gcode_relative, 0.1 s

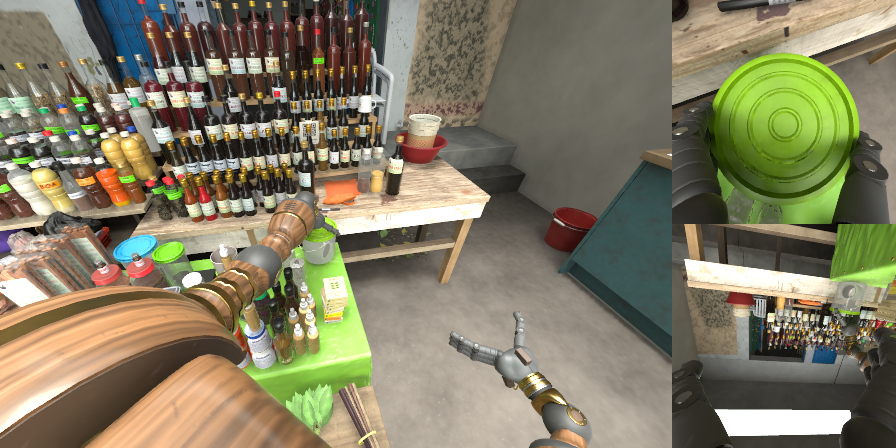R 674 -70 159, 66 75 -5, -75 64 -18, 126, tips 0 -97 129, 23 97 132, 0 96 133, -23 97 132. L 758 565 147, 44 17 -88, 34 -94 -1, 126, tips 0 86 139, 23 -82 142, 0 -84 141, -23 -79 143. Camera 123 49 805, 66 44 -61, 56 -83 0

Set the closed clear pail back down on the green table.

T1 G91 G1 X0.1 Y-0.4 Z-0.2
T2 G91 G1 X0.7 Y-0.2 Z-2.9
T2 M100 (thumb) 0.0 1.5 -0.7
T2 M100 (ring) 0.0 -1.1 -0.6
